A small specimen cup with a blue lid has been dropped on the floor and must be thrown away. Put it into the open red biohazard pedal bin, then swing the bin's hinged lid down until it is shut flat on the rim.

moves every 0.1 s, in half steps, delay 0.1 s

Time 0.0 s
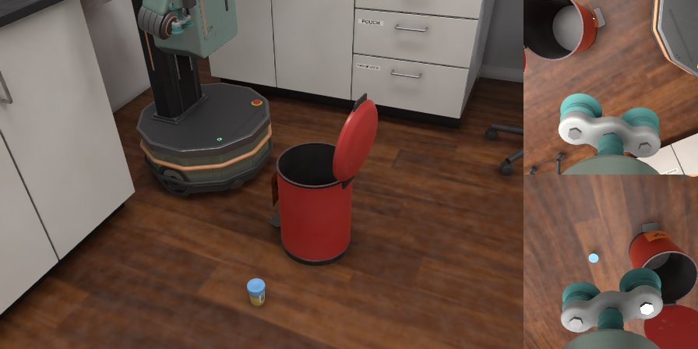C537 R440615573500600500547500588040e443549648 L513610638494599489469508595040e498555717

hold
R504512495496504499500 L499500502498500499500
R508534488493510496500e504502499 L499500502496500499500
R513556479488516492500e501500496 L499500502495500496500
R515572471482522490500e509504492 L498498501493500496500
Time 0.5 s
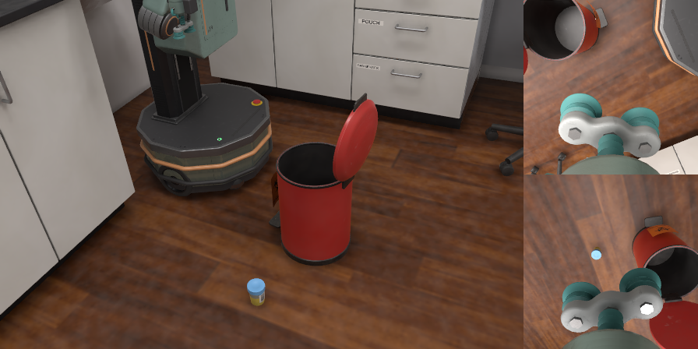C537 R441620571502600497551502586040e444549648 L513610638495599488469510594040e499555718

R517578470477524487500e517508491 L499498504491500495500
R519576472475522484500 L500500506490500493500
R517572472473522484500 L498500506488498492500
R515570471474522482500 L496500505488498492500
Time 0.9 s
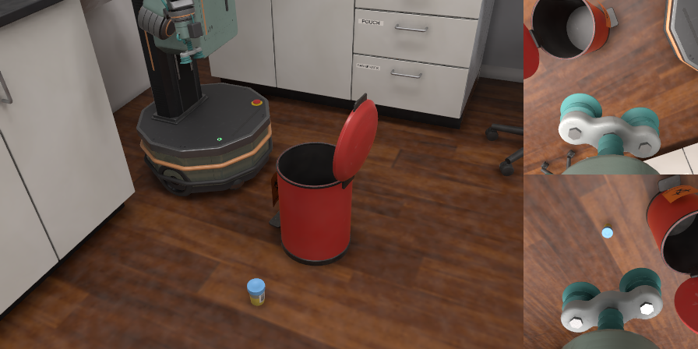C537 R444637565510598480565509575040e447550645 L513609639500598481469518593040e502555723

R516568473475520480500 L498500506488500492500
R516568473475520480500 L498498506488500492500
R514570473475520478500 L498498506487498494500
R514572473475520478500 L498500506485498494500
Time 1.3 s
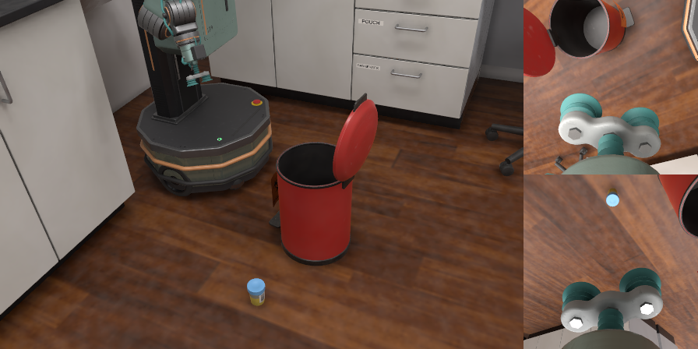C537 R448651559518590461577511563040e453554638 L512609640505596472470528591040e505554729

R517572472478518477500e540540428 L496500505486500492500
R517576470478518475500 L496500505488500492500
R518584468483520474500 L498500506488500492500
R518588466486522475500 L498500506488500492500
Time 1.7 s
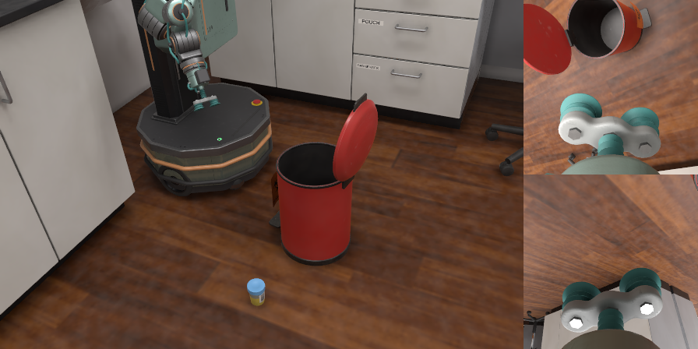C537 R451668553526579445586506550040e461562622 L511610641511592463471539587040e508554735

R521592464492522477500 L498498506486498492500
R521598463500522477500 L498498506485498494500
R521600463506520479500 L498500506487500494500
R521598463508520481500e539600453 L496500505488500492500
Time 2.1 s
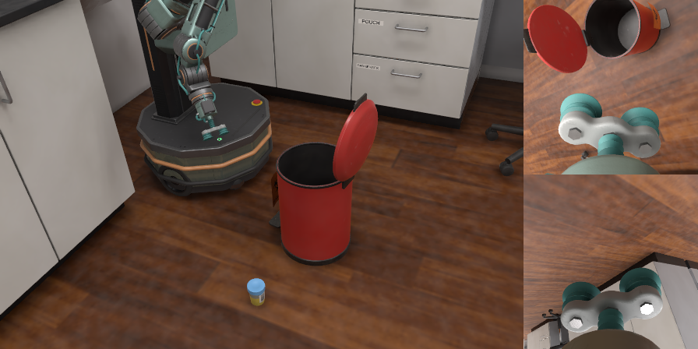C537 R455687545529573438593492536040e471580605 L511609642516587454473549583040e510554740

R521598463510522482500e534600462 L496500505488500492500
R521598463510522480500e527596466 L498500506488500492500
R523600463508522479500e513590462 L498500506489500495500
R523596463508522481500e503580463 L499498504491500495500
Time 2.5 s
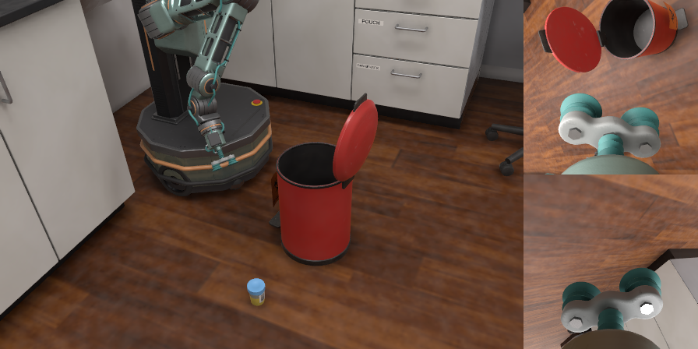C537 R460711536530573439595476518040e478605594 L510610643521581445476559577040e511554745

R520584468509518484500e496568465 L499498504493500496500
R514564475506514487500 L499500502495498496500
R506538485505508491500 L499500502
R504516495 L499500502498500499500
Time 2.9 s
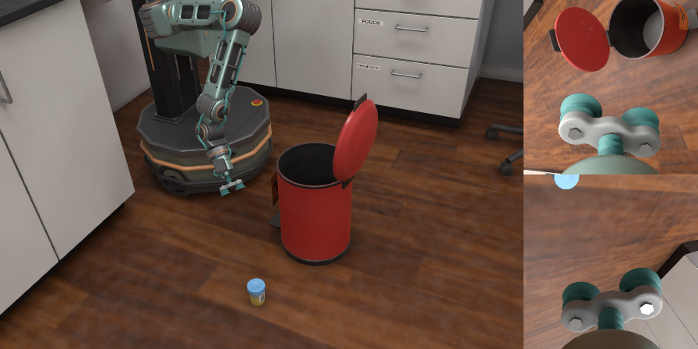C537 R463724531531573439594467507040e477615589 L510609644524578442477562575040e511554746

hold
hold
hold
R500502500 L500502500
R500510500e501512502 L500510500e503512497
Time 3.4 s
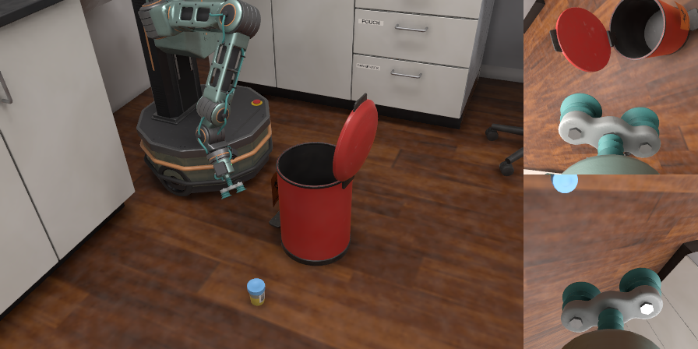C537 R463725531531573439594466506040e476616588 L510609644524578442477563575040e512554747

R500522500e501522502 L500522500e502524499
R500532500e500532500 L500532500e500534500
R500538500e500538500 L500538500e500538500
R500548500e501548498 L500548500e503542497
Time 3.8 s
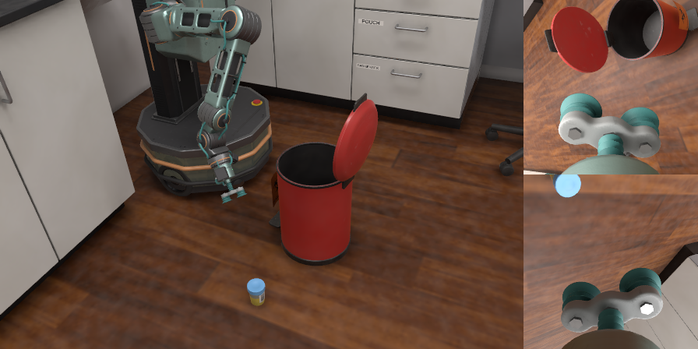C537 R463732531531573439594466506040e477623588 L510616644524578442477563575040e512561747

R500548500e501546498 L500548500e503542497
R498546499e501546498 L500546500e501542498
R500542500e500542500 L500542500e500542500
R500542500e500540500 L500542500e500542500
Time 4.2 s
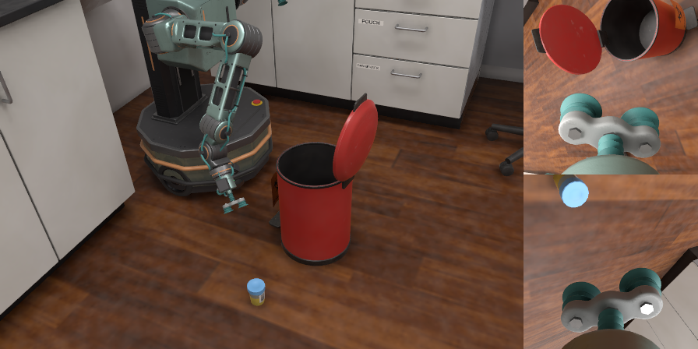C537 R463742530531573439594466506040e477633587 L510626644524578442477562575040e513570746

R500538500e500538500 L500538500e500542500
R500540500e500540500 L500538500e500542500
R500542500e500542500 L500542500e500542500
R499542502e500542500 L500542500e498542499
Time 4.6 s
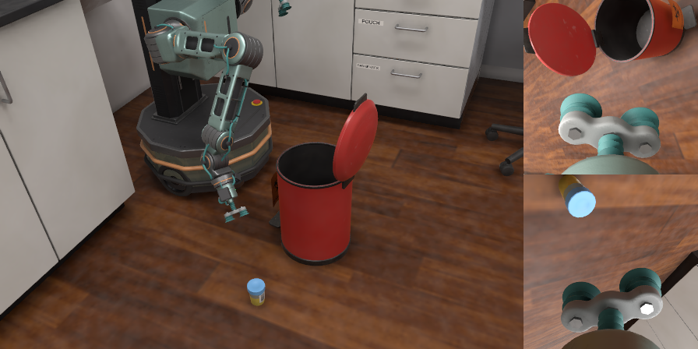C537 R463750530531573439594466507040e476640587 L510634644524578442477563575040e513577746

R499542502e500542500 L500542500e498542499
R500542500e500542500 L499542502e500542500
R500542500e500542500 L499542502e500542500
R500540500e502540501 L500540500e500540500
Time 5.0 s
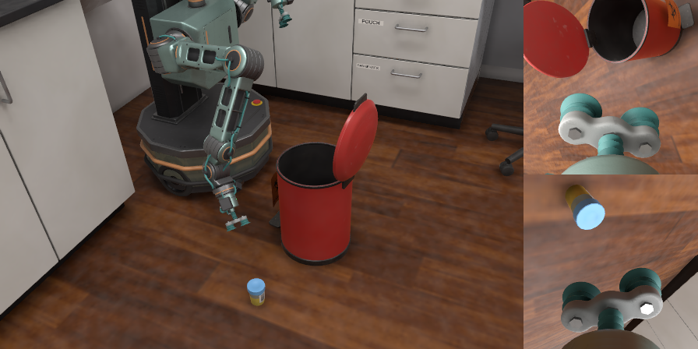C537 R463759530531573439594466506040e476649587 L510643644524578442477562575040e512586746

R500536500e501538502 L500536500e498540499
R500540500e500540500 L500540500e500542500
R500542500e500542500 L500542500e500542500
R500542500e500542500 L500542500e500542500
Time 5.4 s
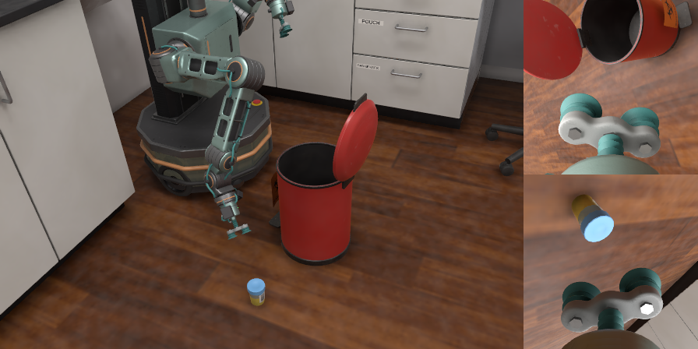C537 R463768530531573439594466507040e477658587 L510652644524578442477563575040e512594746

R500542500e500540500 L500542500e500542500
R500540500e500540500 L500540500e500542500
R500536500e499538502 L500536500e498540501
R500530500e501532502 L500530500e495540503
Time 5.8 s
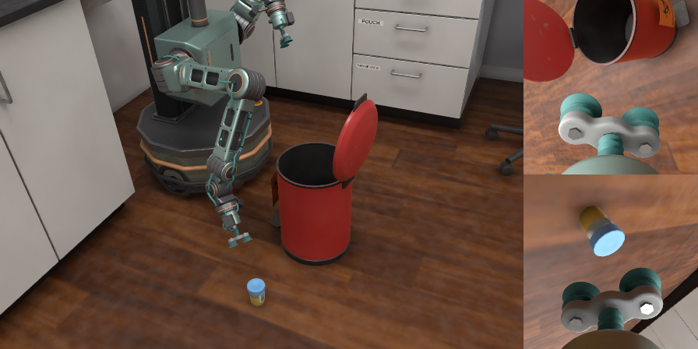C537 R463777530531573439594466506040e476667587 L510661644524578442477563575040e512603746

R500520500e499522502 L499522502e498530501
R500510500 Le500514500
hold
L500502500
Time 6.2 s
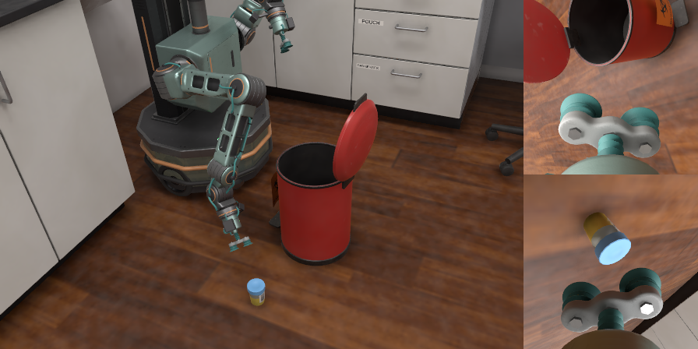C537 R463780531531573439594466507040e477671588 L510664644524578442477563575040e512610747

hold
hold
R503508490507500504500
R504516480516500509500
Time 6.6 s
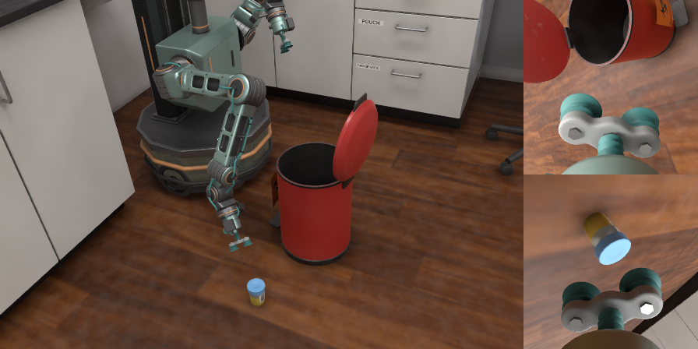C537 R463780530531574440594466506040e476671588 L510664644524578442477563575040e512609747

R504522472525500514500
R508526467531500515500
R509528463535500517500
R507528462534500518500
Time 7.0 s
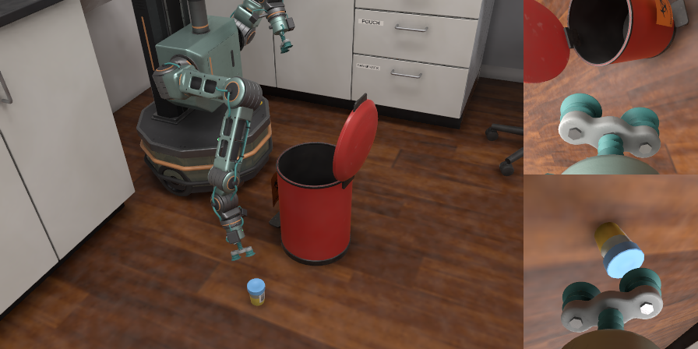C537 R465785524523586455597474500040e473672584 L510664644524578442477563575040e512609747

R507528462536500519500
R509528463535500517500
R509528463535500517500
R508530465534500518460
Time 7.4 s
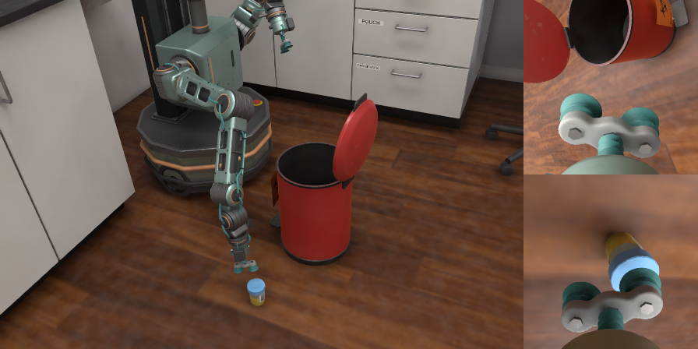C537 R467792516511597479599488495040e467678576 L510664644524578442477563575040e512609747

R505534468531500515500
R504536474524500511500
R503532484512500508500
R502524494
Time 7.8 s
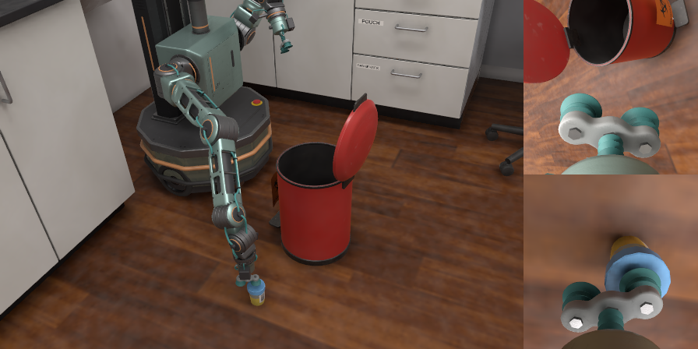C537 R468799509501600499600499494000e454693567 L510665644524578442477563575040e512609747

R501514498
hold
R500508500501500502500
R499508502
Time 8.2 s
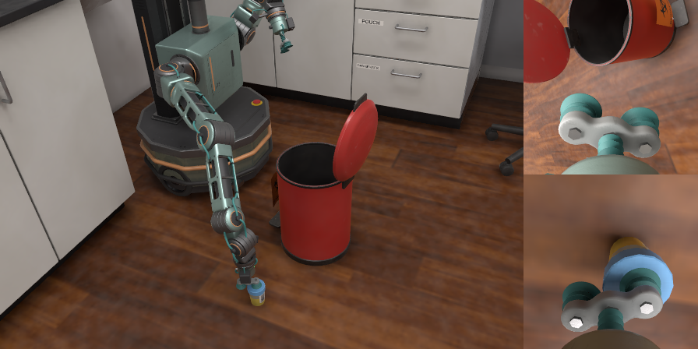C537 R468800509502600500600498494000e451697566 L510664644524578442477563575040e512609747

hold
R499504502
R499488502
R501466502498498506500
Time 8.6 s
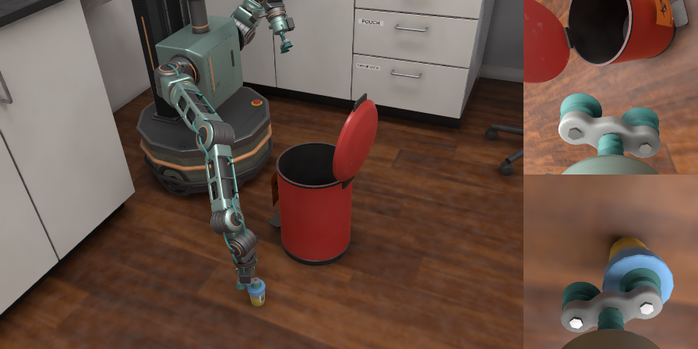C537 R468800509502600500600498494000e451697566 L510665644524578442477563575040e512609747

R505432504491496502500
R506406508484494497500
R511398514478490496500e566398551
R516402517474486496500
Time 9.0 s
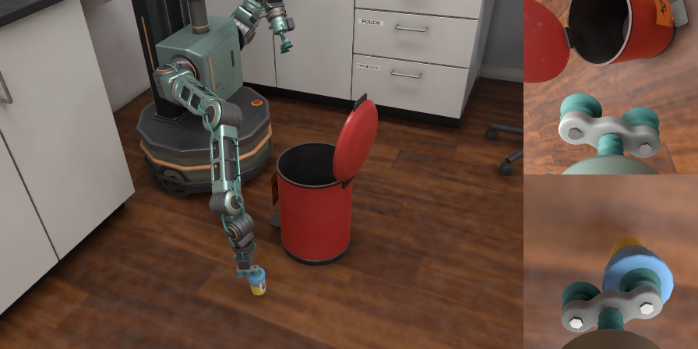C537 R469785510507599492600493498000e458683569 L510664644524578442477562575040e512609747

R519410520470484495500
R518416522468484495500
R518422522468484495500
R518424522468484495500
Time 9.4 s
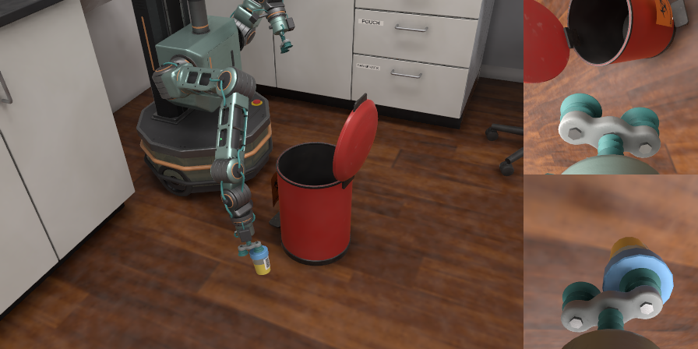C537 R473767515517594472598487513000e469664582 L510665644524578442477562575040e512609747

R518422522468486495500
R520422523470486495500
R522416525470484495500e525454570
R524412526470484497500
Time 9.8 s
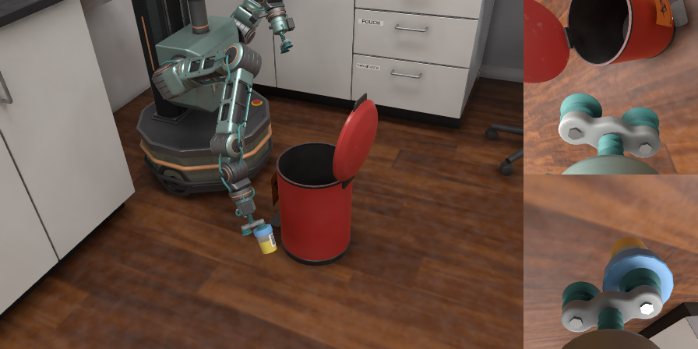C537 R477750519528584454595484528000e475651595 L510665644524578442477562575040e512609747

R525406528473484500500
R526404531480484504500
R532404534491482510500
R537408538500480515500e496452572
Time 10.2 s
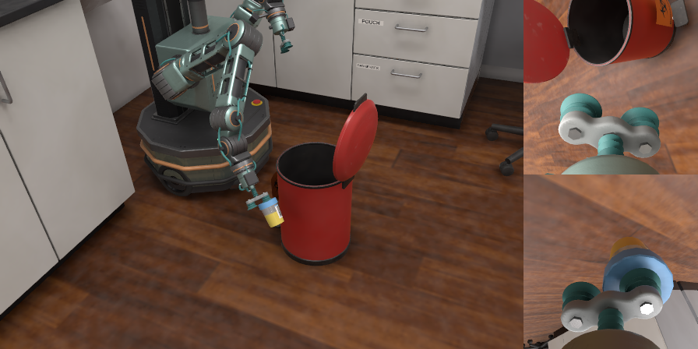C537 R483730526537575445589489544000e476640609 L510665644524578442477562575040e512610747

R541420543509480519500
R547430545514480525500
R549440546517480526500
R548450548519482527500
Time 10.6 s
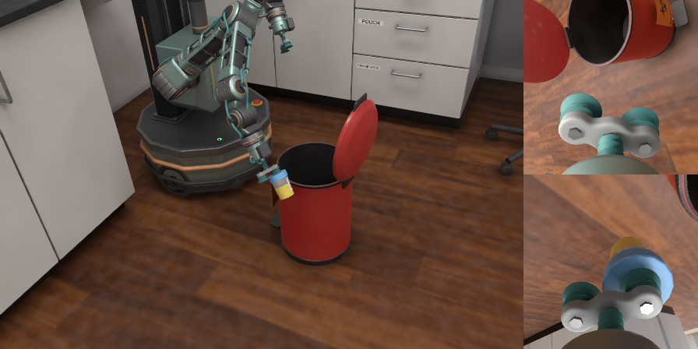C537 R493713535535583457581495558000e474630621 L510665644524578442477563575040e512610747

R548462548519482527500
R552468549519482527500
R554476549519482527500
R556482550519482527500
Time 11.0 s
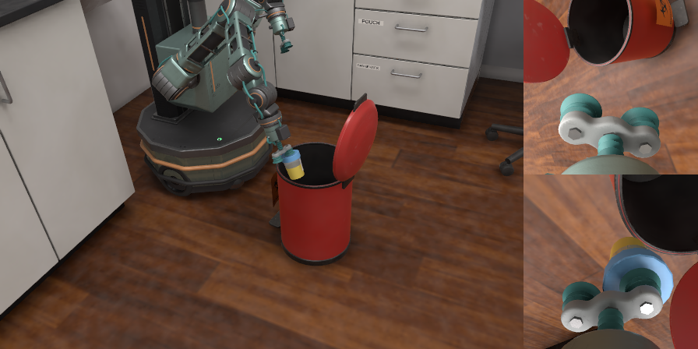C537 R503705546526594476572498570000e472626625 L510665644524578442477563575040e512610747

R561488554519482528500
R565494557517480528500
R569500562515480527500
R569504562512480524500
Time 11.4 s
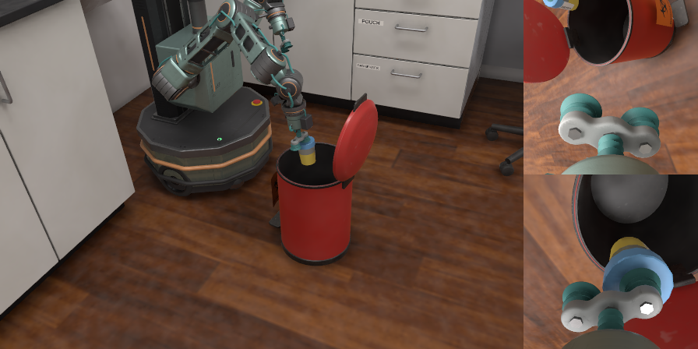C537 R518702559508600496559498580000e472628620 L510665644524578442477563575040e512610747

R561504554508482517500
R544502540502486509500
R525500522498492506500
hold
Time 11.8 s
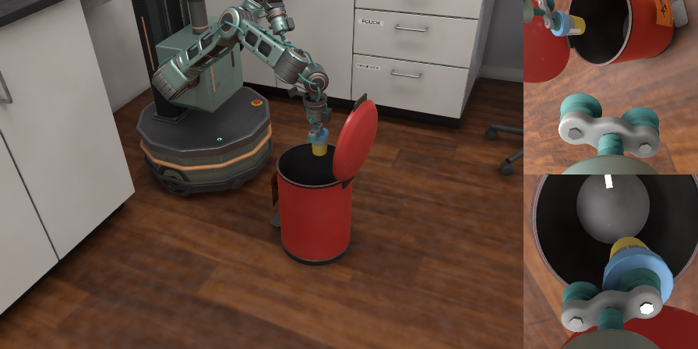C537 R528703568501600501551498586000e474632616 L510665644524578442477563575040e512610747

hold
hold
R500526500493500504500
R501556498e535530523
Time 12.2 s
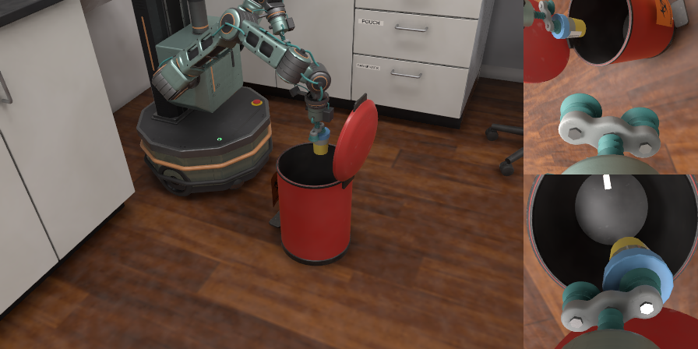C537 R528703568501600502551498586000e474632616 L510665644524578442477563575040e512610747

R501586498e543544523
R501602498493500502500e544550519
R500612500e543556517
R501612498e538560511
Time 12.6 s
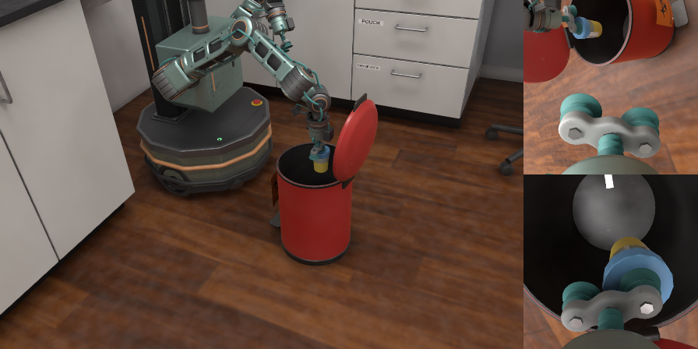C537 R528723568500600501551500586000e481640619 L510665644524578442477563575040e512610747

R501612498e536564504
R500610500e533566501
R500610500e530570498
R500614500e526576495
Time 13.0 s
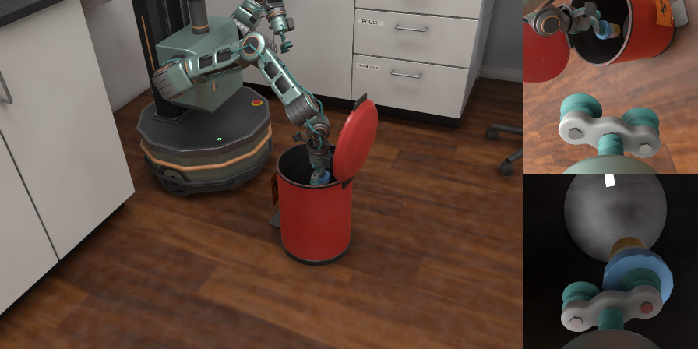C537 R528747568500600500551500586000e487653618 L510665644524578442477563575040e512610747

R500612500e521574492
R500614500e517578486
R501614498e514584489
R501610498e506588485
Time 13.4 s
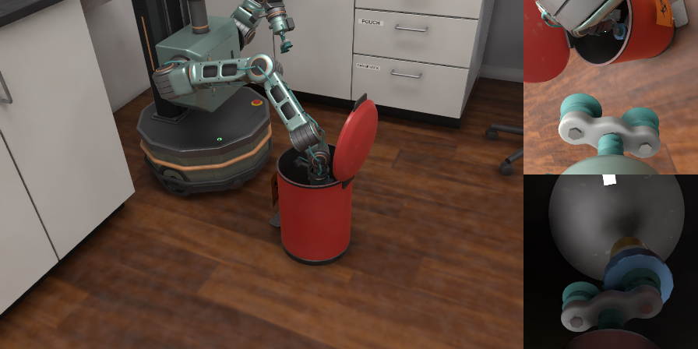C537 R528774567500600500551500586000e491673614 L510665644524578442477563575040e512610747

R502598501e502580486
R500582500e499568489 Le498498499
R500556500e497548495
R500538500498500499530e500534500 Le495512503
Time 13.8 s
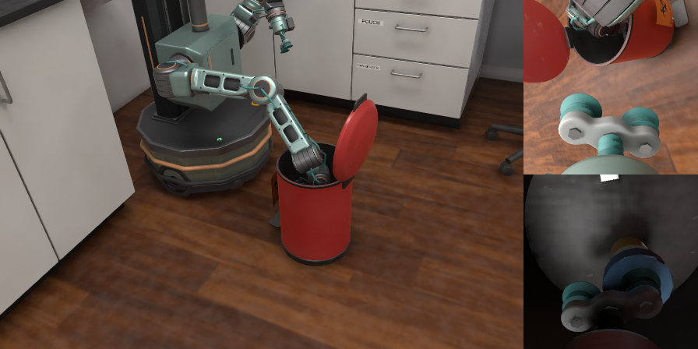C537 R528791567500600500551500586000e491685610 L510665644524578442477562575040e512608746

R502510499
hold
R500498500
hold
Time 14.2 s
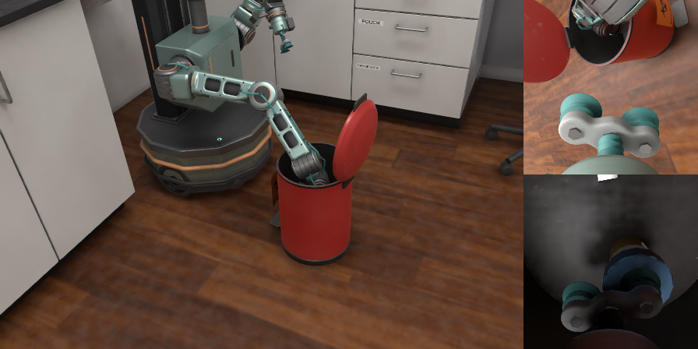C537 R528794567501600501551498586000e491689609 L510664644524578442477563575040e512609747

hold
hold
hold
hold
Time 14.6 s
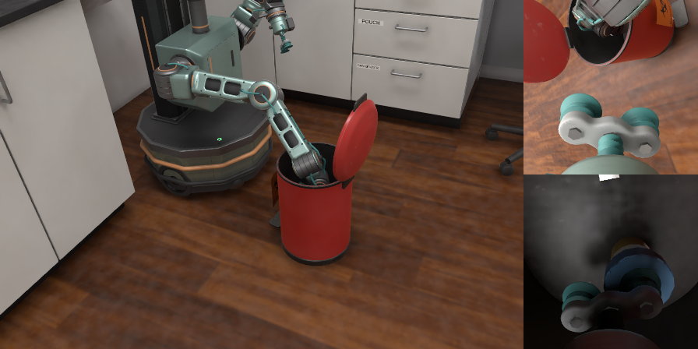C537 R528794567500600499551500586040e491689610 L510665644524578442477563575040e512609747

hold
R500496500 L500496500
R500484500e500486500 L500484500e498486499
R500468500e499470498 L500468500e500470500
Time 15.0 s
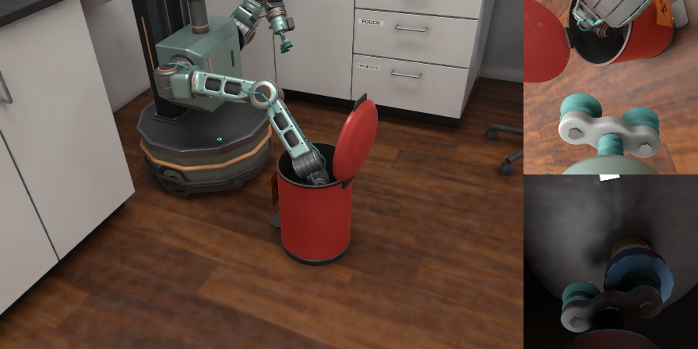C537 R528794567500600499551501586040e491689610 L510664644524578442477562575040e512609747

R500454500e501456498 L500454500e500458500
R500446500e500450500 L500446500e496454501
R500448500e500450500 L500448500e496454501
R500452500e500454500 L500452500e498456499
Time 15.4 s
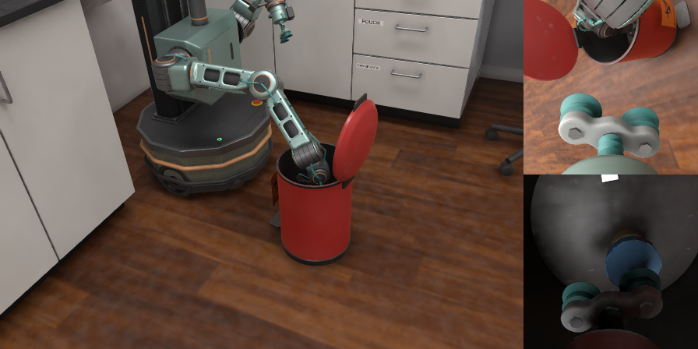C537 R528784567500600499551501586040e491680611 L510654644524578442477563575040e511601747

R500460500e500460500 L500460500e501460498
R500460500e500462500 L500462500e501460498
R500458500e501460498 L500460500e500458500
R500460500e499460498 L500460500e500458500
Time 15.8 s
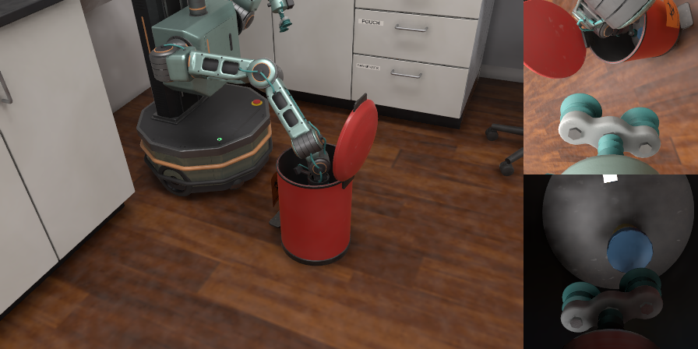C537 R528774567500600499551501586040e491671611 L510645644524578442477562575040e511592747

R500468500e499468496 L500468500e505462497
R500484500e499482498 L500484500e505474497
Le502490499
hold
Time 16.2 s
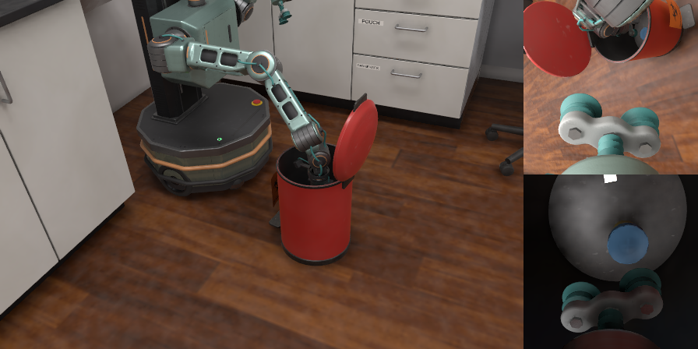C537 R528769567500600499551501586040e491664610 L510640644524578442477563575040e512584747

hold
hold
R499472502
R501440504
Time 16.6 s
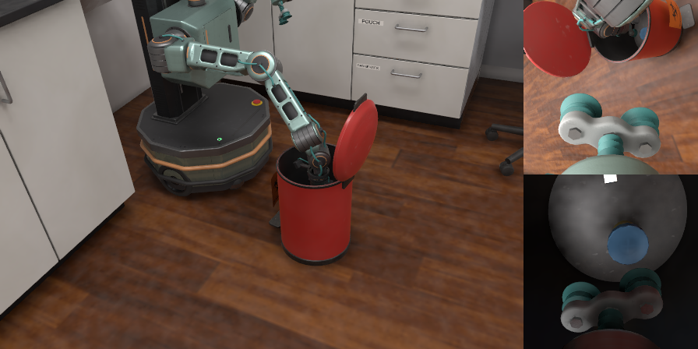C537 R528769567500600499551501586040e491664610 L510640644524578442477563575040e512584747

R501410504
R499396502
R500386500
R500382500
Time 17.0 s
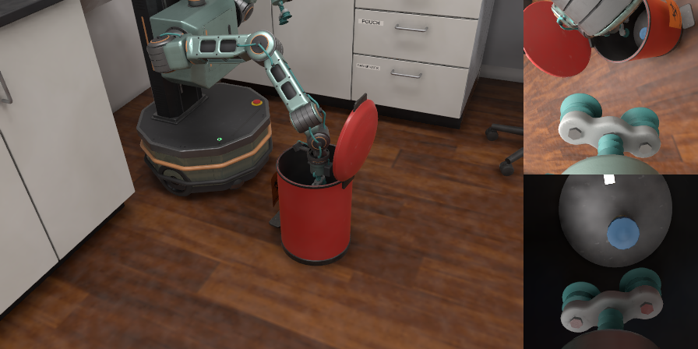C537 R528750568501600499551501586040e492650615 L510640644524578442477562575040e512584747

R502384499497500495500
R505386497492500485500
R507388496486502477500
R509396497481502472500e470406545
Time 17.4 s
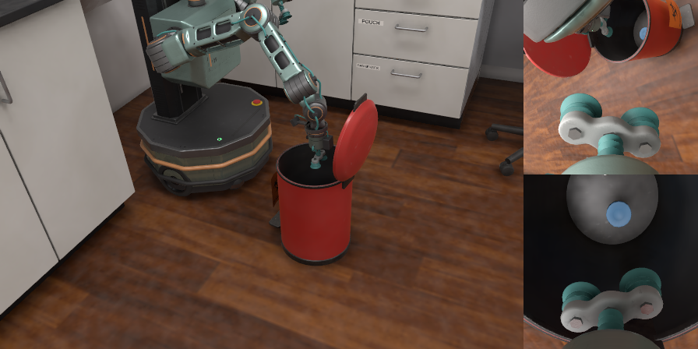C537 R529725568508600495551501586040e490632621 L510640644524578442477562575040e512584747

R512402495481502467500e455400533
R512408495481502467500e448406520
R515410492481502467500e446414513
R517408491481502467500e442422506
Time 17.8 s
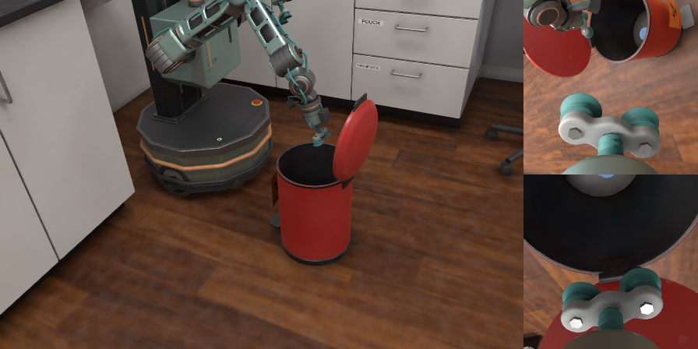C537 R532705567531593480553501585040e481612629 L510640644524578442477562575040e512585747

R521402492481502467500e434426497
R523396492484502470500e433434493
R524390490491502481500e444448498
R524392488497504491500e459464505
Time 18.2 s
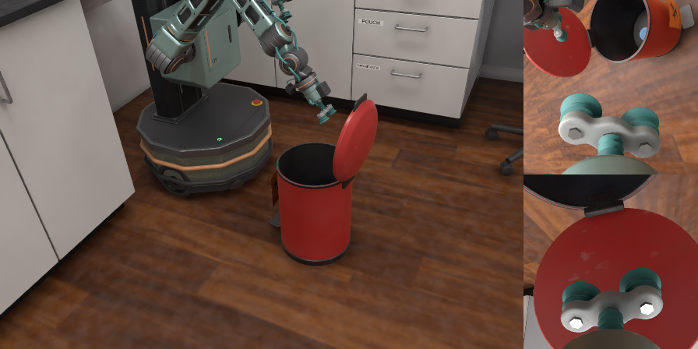C537 R537683564550580469554499584040e468596629 L510640644524578442477563575040e512585747

R529390488499504496500e470476504
R532394482501504496500e479486494
R548408470
R565428457502502499500
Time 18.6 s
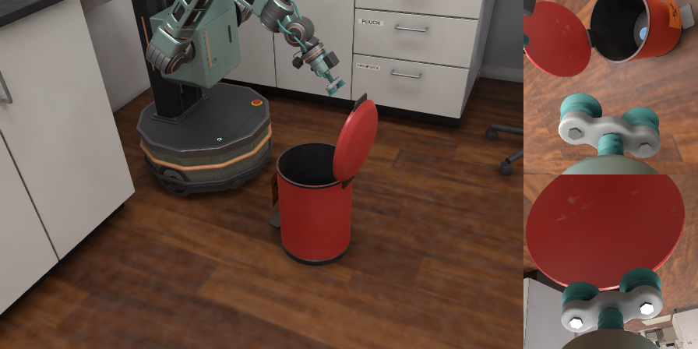C537 R543660561552579467556497583040e461590629 L510640644524578442477563575040e512585747

R579460446
R589484439500502500500 L500500500
R591504437
R588516441
